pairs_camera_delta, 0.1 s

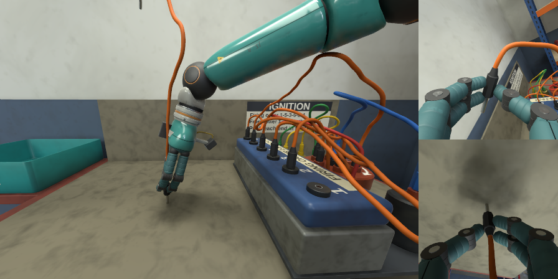R -101 98 322, -35 92 16, 34 28 -90, 10, tips 0 -14 146, 12 14 147, -12 14 146. L -160 -336 305, 85 -11 51, 43 71 -56, 8, tips 0 15 145, 12 -10 146, -12 -11 146. Base. Head -4 13. Camera 1070, 0 -97 -23

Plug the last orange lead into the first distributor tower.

R: position x=+0 y=+0 z=+0 grip=-1 thumb thumb_x=+0 thumb_y=-1 thumb_z=+0 index index_x=+0 index_y=+0 index_z=-1 middle middle_x=+0 middle_y=-4 middle_z=+0 | L: position x=+0 y=+0 z=+0 rotation rx=-0.1 ry=+0.0 rz=+0.0 grip=-8 thumb thumb_x=+0 thumb_y=-14 thumb_z=-6 index index_x=+0 index_y=+9 index_z=-4 middle middle_x=+0 middle_y=+10 middle_z=-4
